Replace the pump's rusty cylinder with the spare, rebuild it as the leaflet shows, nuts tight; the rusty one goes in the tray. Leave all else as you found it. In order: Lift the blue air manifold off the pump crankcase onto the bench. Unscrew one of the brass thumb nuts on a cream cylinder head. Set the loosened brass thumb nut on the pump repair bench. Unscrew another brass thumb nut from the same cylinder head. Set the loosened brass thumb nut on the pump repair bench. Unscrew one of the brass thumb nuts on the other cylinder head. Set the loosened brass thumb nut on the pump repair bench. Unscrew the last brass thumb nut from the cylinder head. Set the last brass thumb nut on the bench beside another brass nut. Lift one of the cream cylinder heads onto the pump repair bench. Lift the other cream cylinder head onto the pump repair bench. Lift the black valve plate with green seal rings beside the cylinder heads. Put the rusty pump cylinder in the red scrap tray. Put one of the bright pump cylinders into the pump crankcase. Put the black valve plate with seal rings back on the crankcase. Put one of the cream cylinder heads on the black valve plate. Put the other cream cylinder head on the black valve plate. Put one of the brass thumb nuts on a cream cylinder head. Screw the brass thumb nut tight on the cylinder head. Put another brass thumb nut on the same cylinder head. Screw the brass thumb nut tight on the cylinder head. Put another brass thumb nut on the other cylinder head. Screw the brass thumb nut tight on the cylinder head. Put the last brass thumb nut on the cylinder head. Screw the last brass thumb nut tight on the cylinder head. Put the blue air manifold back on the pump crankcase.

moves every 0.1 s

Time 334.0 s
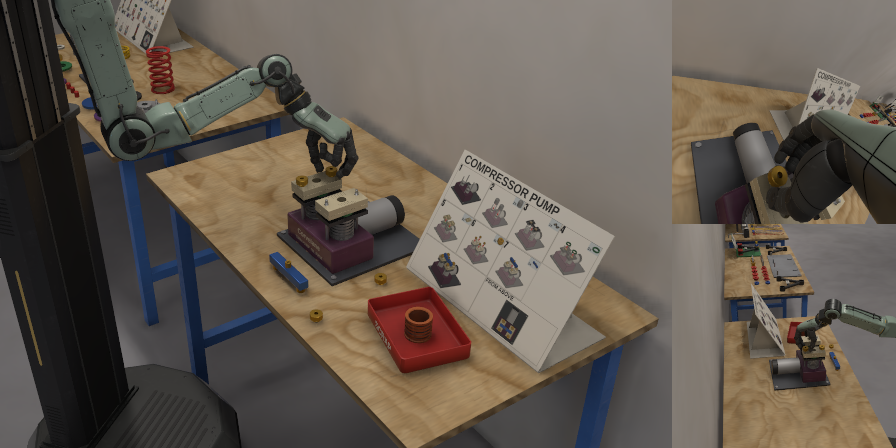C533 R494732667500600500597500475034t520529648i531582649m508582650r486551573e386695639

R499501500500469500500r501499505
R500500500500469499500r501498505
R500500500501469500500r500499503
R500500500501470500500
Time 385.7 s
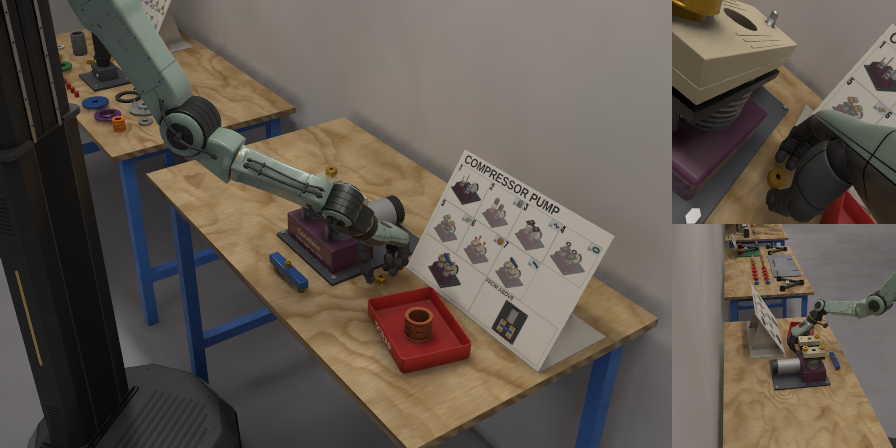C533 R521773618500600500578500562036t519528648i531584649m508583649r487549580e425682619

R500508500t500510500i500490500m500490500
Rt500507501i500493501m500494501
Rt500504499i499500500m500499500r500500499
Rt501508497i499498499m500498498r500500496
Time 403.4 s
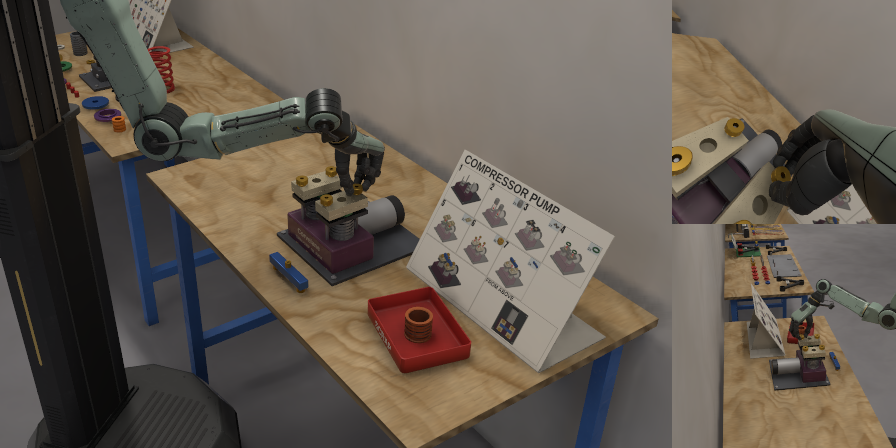C533 R508732646499600501573500568019t520537648i531574650m508576650r487552567e406692631

R500498499499534499500
R500498499499532499500
R500498499500531500500
R500498498500531500500
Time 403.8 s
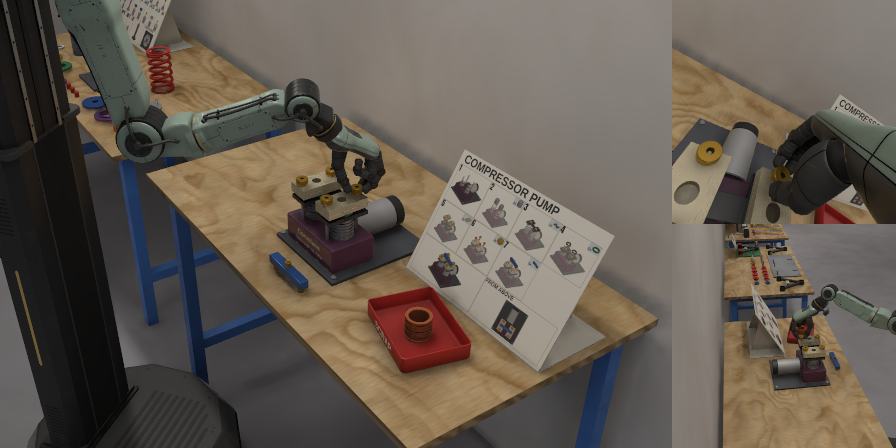C533 R508732646500600500597500525019t520537648i531574650m508576650r487552567e396694634

R500499498499530500500
R499498498499530500500
R499498498499531500500
R499499498499531500500
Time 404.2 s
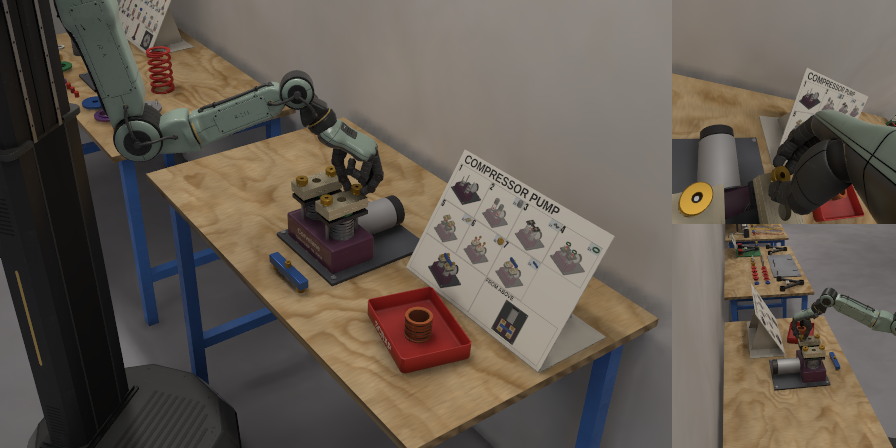C533 R508732646500600500598500478019t520537649i531574650m508576650r487552567e394694637

R499499498499532500500
R499499498500533501500
R499499497500535501500
R499499497499537501500
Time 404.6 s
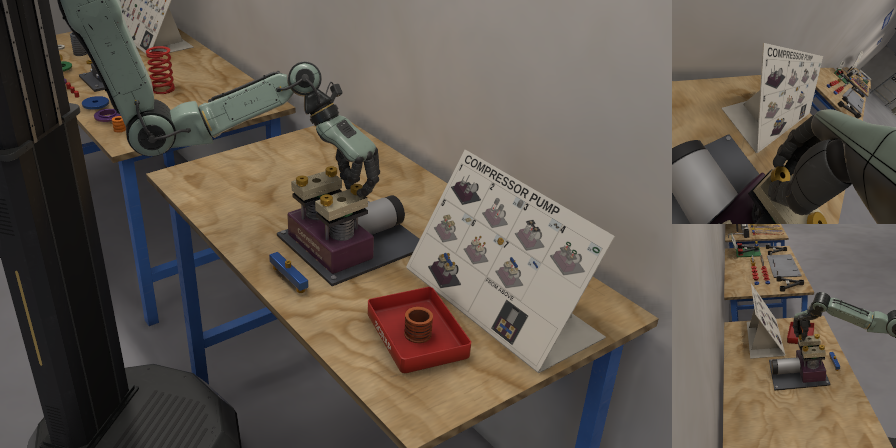C533 R508732646501600501575500434019t521537649i531574650m508576650r487552567e400693641

R498499498499539502500
R498499498500541502500
R498498498500541502500
R498498498499537502500
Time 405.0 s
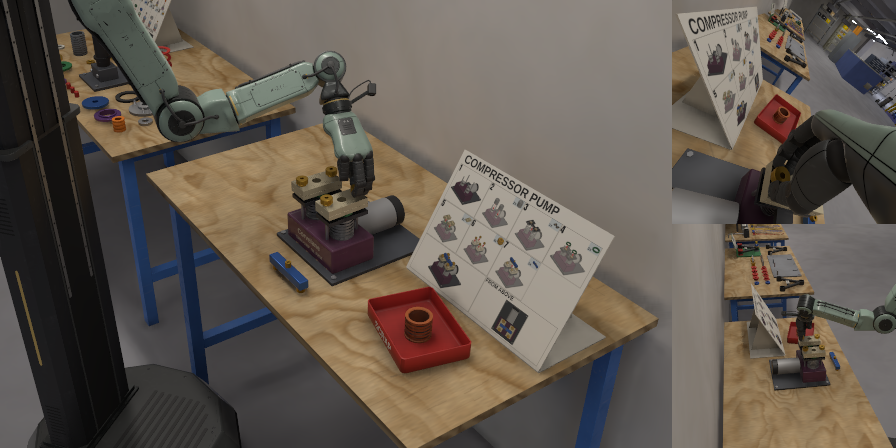C533 R508732646502600501524500403019t521537649i531574649m508575650r487552567e415687647

R497498498499529502500t500512497i499496499m499494497
R497498498500516502500t500502500i500499500m500499500
R497498498500502502500t500499500i500501500m500501500
R497499498500485501500i500501500
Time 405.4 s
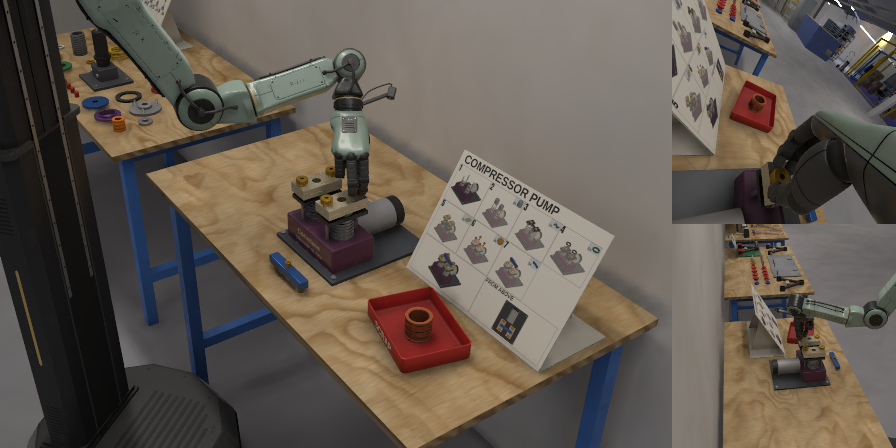C533 R508732646501600500498500400022t521534649i531574650m508576650r487552567e422683650

R497500499500471501500t500501499i500502500m500502500
R497500500500462501500t499501499i500502500
R498501500500458501500t499498499i500504500m500505500
R498501499500459501500t499495500i500506500m500506500r500498505
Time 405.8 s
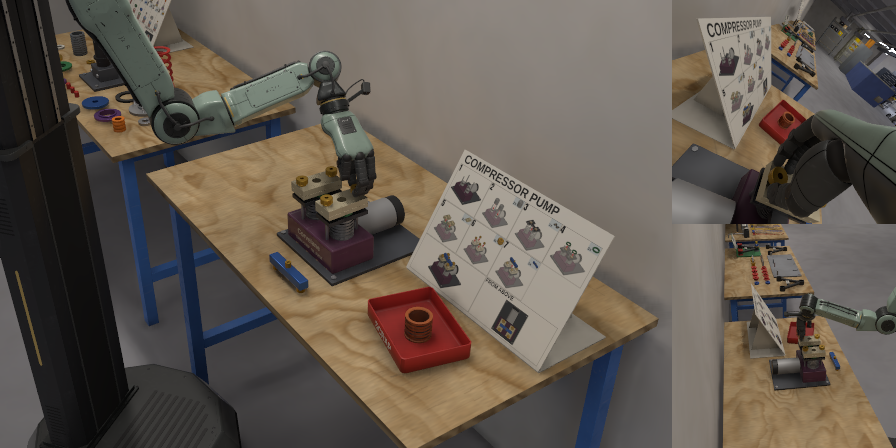C533 R508732646500600500548500413025t521533649i531577650m508578650r487552567e409690645

R499501499500461500500t498495500r500498506
R499502500500463500500t499498500r500499508
R499502500500465500500i500502500r500499507
R499501500501467500500r500499506
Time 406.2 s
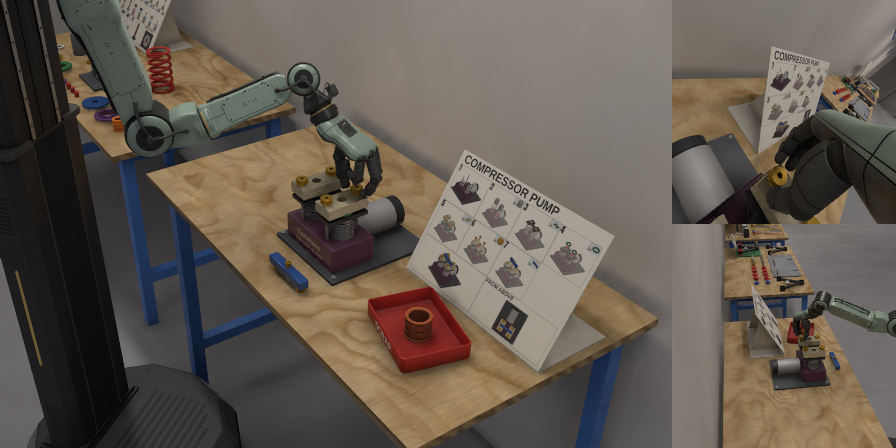C533 R508732646500600499587500451034t520529648i531582650m508583650r487550575e397694639

R499501500501467500500
R499501500500468500500r500499502
R499502500500469500500
R499501500501469500500
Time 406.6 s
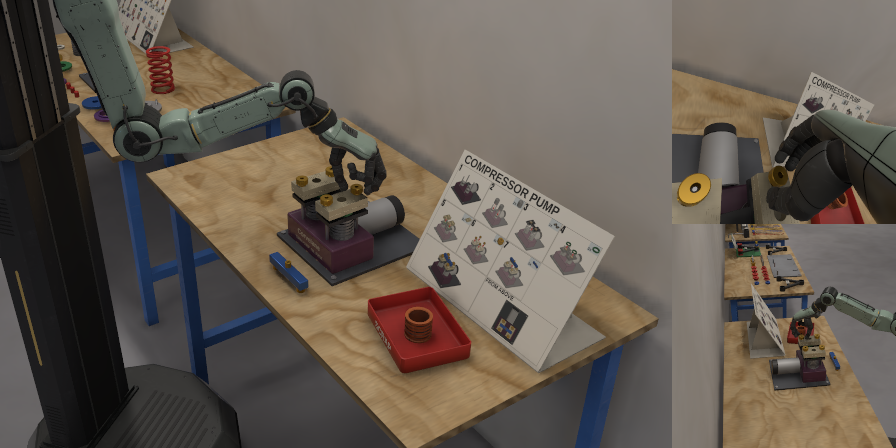C533 R508732646500600499600500498034t520530648i531583650m508583650r487548579e394694636

R499501500501469500500
R500501500500469500500
R500501500500468501500
R500500500501467501500
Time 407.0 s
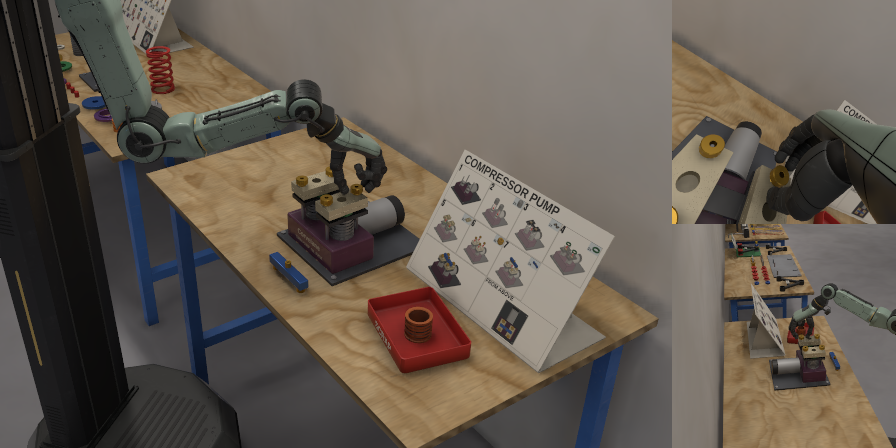C533 R508732646500600499590500544034t520530648i531583650m508583650r487548579e399693633

R500500500501466501500
R500500500501464501500
R500500500501462501500
R500500499500460501500
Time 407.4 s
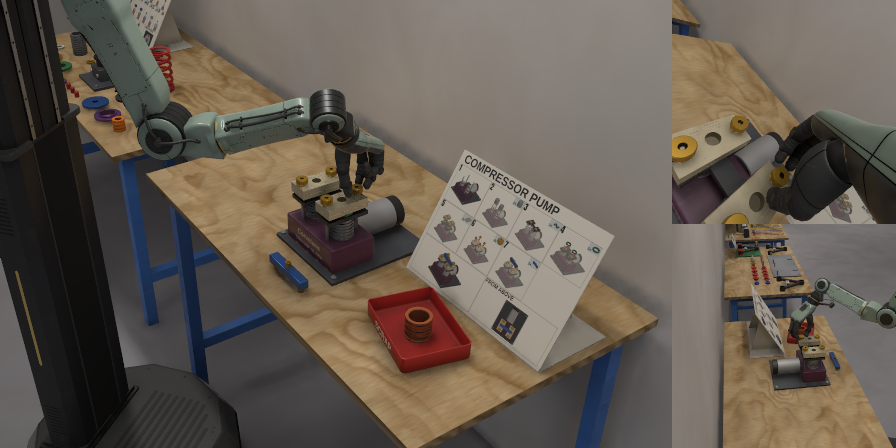C533 R508732646500600500554500584034t520530648i531583650m508583650r487548579e412689629

R500500500500458501500
R500500500500456501500
R499500500500456501500t500501500i500499500m500497499
R499499501501461501500t500505500i500496500m500494499
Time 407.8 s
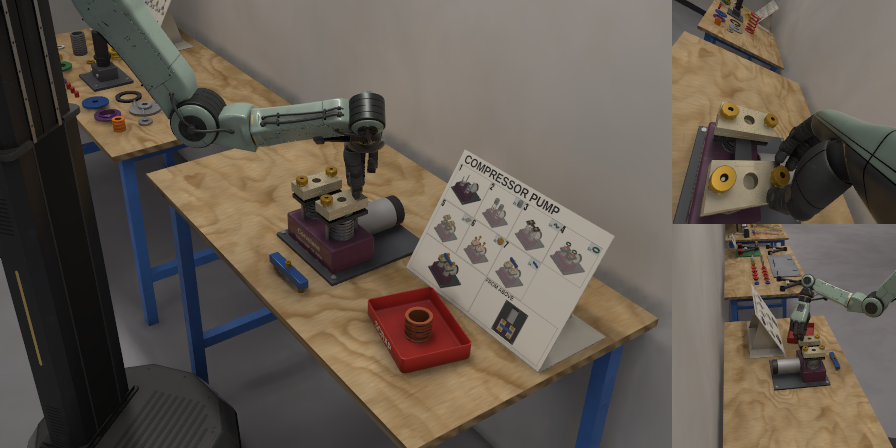C533 R508732645501600499492501600034t520530648i531583650m508583650r487548579e430680627

R500499501500467501500t500508500i500492500m500491499
R499499500500480501500t500510500i500490500m500495500
Rt500503500i500495500m500496500
R499500500500511501500t500499500m500499500
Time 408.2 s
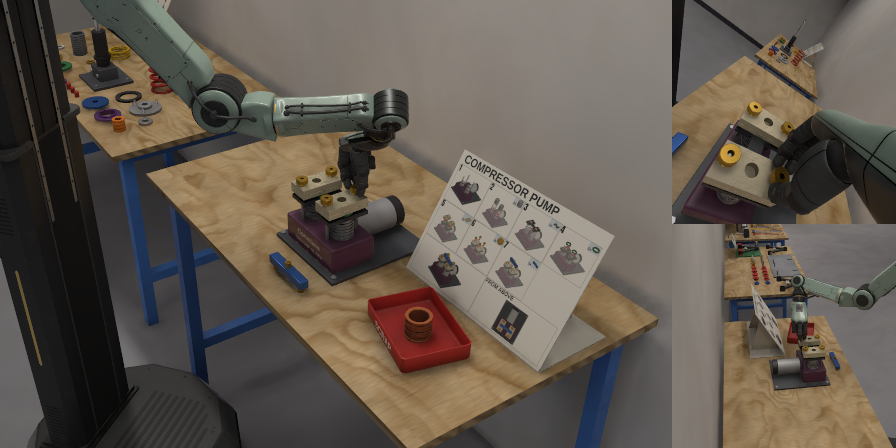C533 R508732646501600500462500592021t520536649i531574650m508576650r487548579e439674628

R499500500499526501500t500506498i499499499m500496499r500500499
R499500500500536500500t501514496i499495498m500494497r500500497
R499500500500542500500t502520494i499493497m499491496r500500496
R499500500500543500500i499493498
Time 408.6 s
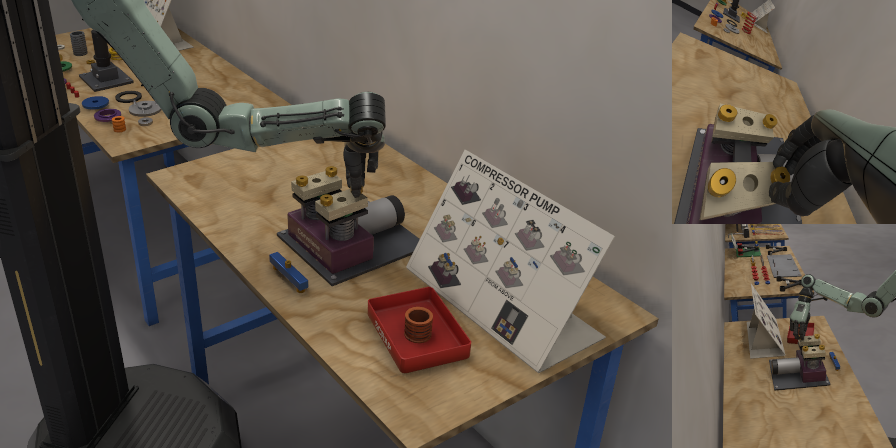C533 R508732646499600500511501599019t519537648i531574649m508576650r487548577e425683627

R500500500500543499500i499492498m499490497r500500497
R500499500500541499500r500500497
R500499500500539499500r500500497
R500500500500537499500m500490496r500501497
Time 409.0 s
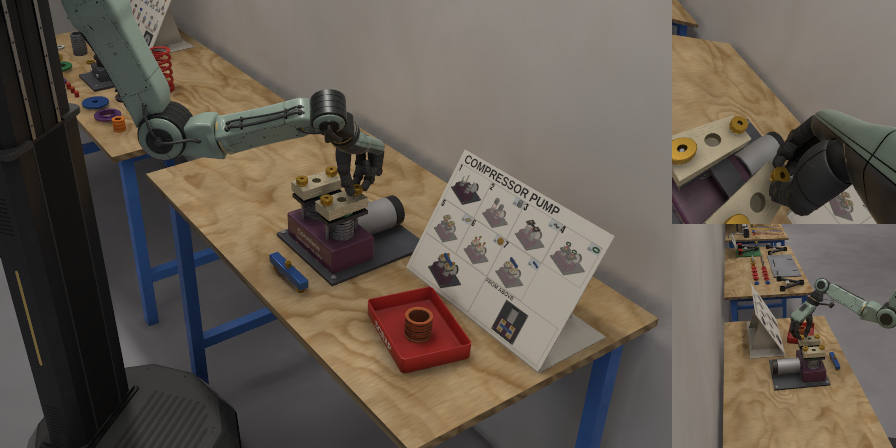C533 R508732646499600500567500574018t520537648i531574650m508575650r487548573e408691630

R500500499500535499500r500501497
R500499499499533499500
R500499499499532500500r500501497
R500500499499531500500
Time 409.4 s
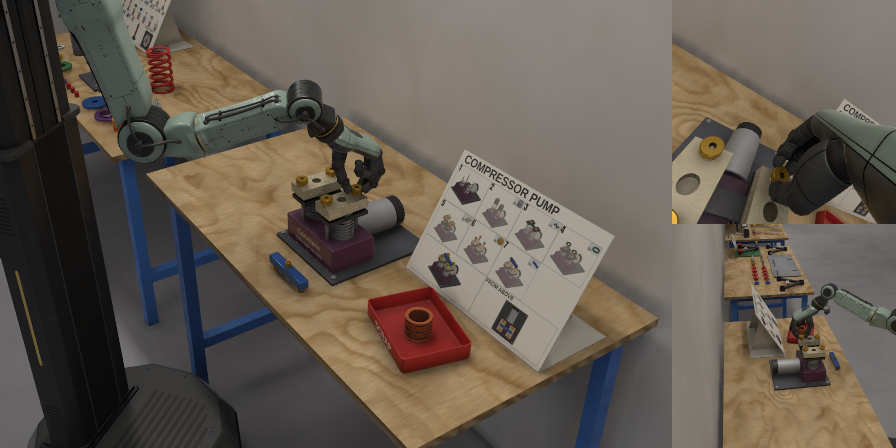C533 R508732646499600500595500531018t520537648i531574650m508575650r487550570e397694634

R499500499499530499500
R499499499500530499500r500502499
R500500499500531500500
R500500499499531501500
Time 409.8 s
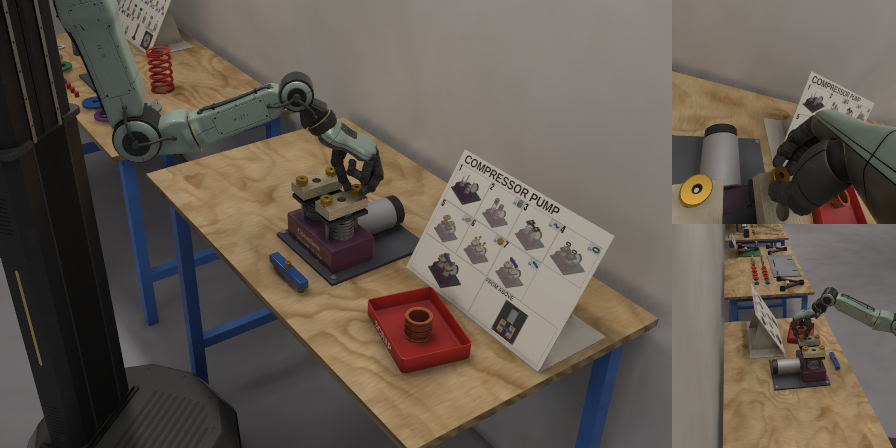C533 R508732646500600501599500485018t521538648i531574650m508575650r487552568e394694636

R499499499499531500500
R499500498500531500500
R499500498500533501500
R499499499500536501500
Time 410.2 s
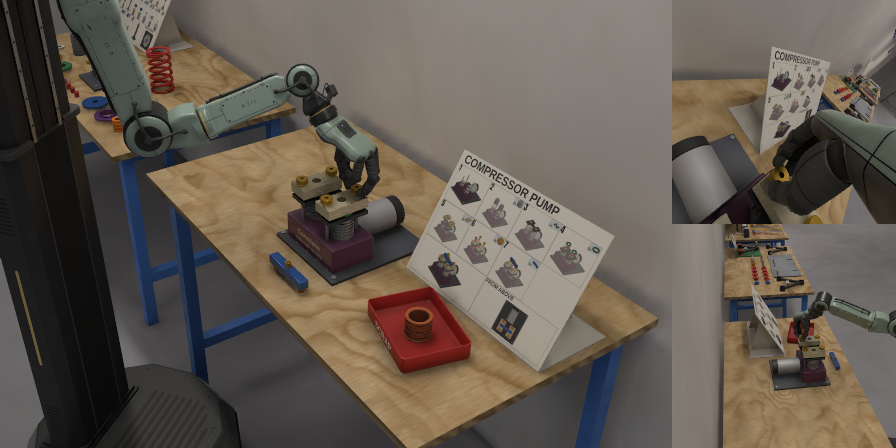C533 R508732646501600501580500440018t521537648i531574650m508574650r487552568e399693640

R499500499499538501500
R499500498499539501500
R499500498500541501500
R499499498500539501500t498517495m500492497
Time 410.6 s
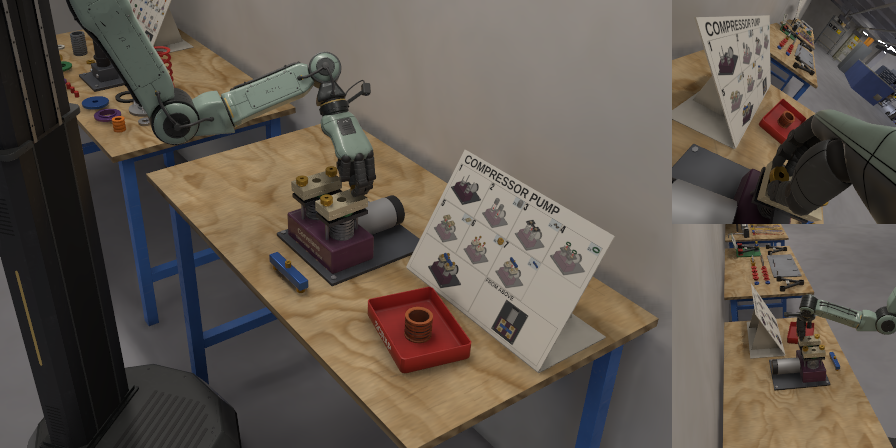C533 R508732646501600500532500405018t522537648i531574650m508574649r487552568e412688647

R499499498500535501500t498516496i498493498m500493497
R499499498500524501500t499507498i499497499m500497499
R498499499500511502500t501501500i500501500m499500500
R498500499501504501500t501500500m500501500
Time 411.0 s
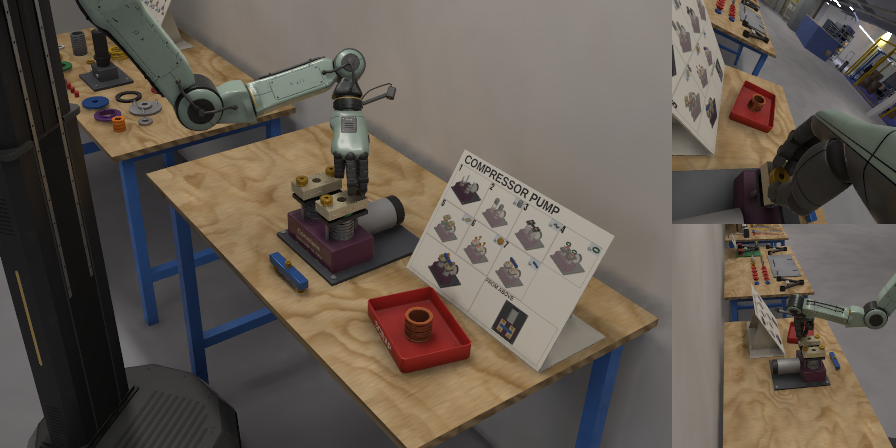C533 R508732646501600499496499400020t521535649i531574650m508574650r487552568e423683650

R498500499501501501500i500502500m500501500
Rt500501499m500502500
Rt500500499i500502500m500503500
Rt499496499i500507500m500507500r500499502
